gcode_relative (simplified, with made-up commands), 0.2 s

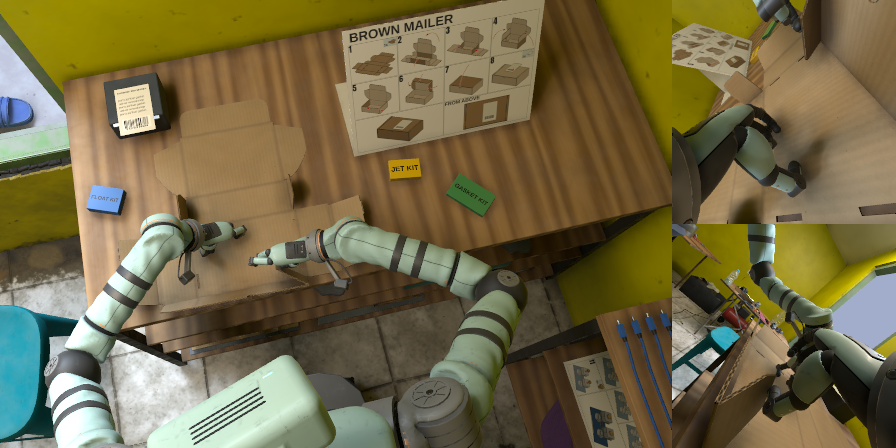R 408 -16 69, 6 50 -86, 9 86 51, 32, tips 12 9 91, 13 70 92, 6 37 62. L 491 70 1, 0 1 -100, -35 94 1, 31, tips 13 -9 91, 13 -70 91, 5 -37 62. Base. Camera 76 -74 1296, 31 -7 -95, -19 -98 2

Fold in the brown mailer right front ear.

T1 G91 G1 X-16.2 Y7.8 Z-4.8 A-0.1 B0.2 C6.5 S31.8
T2 G91 G1 X0.0 Y0.0 Z0.0 A0.0 B0.0 C0.0 S38.3
